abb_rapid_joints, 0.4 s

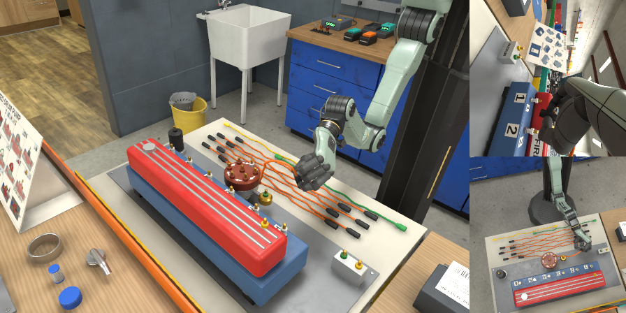R joints -30 21 115 13 -71 -68, 645 353 999, 79 3 -61, 6 99 13, 2, tips 23 41 127, 24 69 130, 8 54 75, -13 52 67. Torso joints 569. Base. Camera 982 1008 1618, -20 -78 -59, -97 25 -1
MoveAbsJ [-29.7,21.1,115.1,12.6,-71.0,-68.4], vmax, fine, tool0;
g_MoveTo 1.8;
Set_thumb [23.4,40.8,127.1];
Set_index [24.4,69.2,129.8];
Set_middle [8.2,54.2,75.2];
Set_ring [-13.5,52.2,66.6];
Set_torso [568.5];
Set_base [0.0,0.0,0.0];

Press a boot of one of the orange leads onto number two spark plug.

MoveAbsJ [-25.7,25.7,105.3,18.6,-60.4,-90.6], vmax, fine, tool0;
g_MoveTo 0.0;
Set_thumb [25.8,61.2,116.4];
Set_index [28.7,48.8,116.6];
Set_middle [8.2,54.2,74.6];
Set_ring [-13.5,52.7,66.1];
Set_base [-0.1,0.0,0.0];
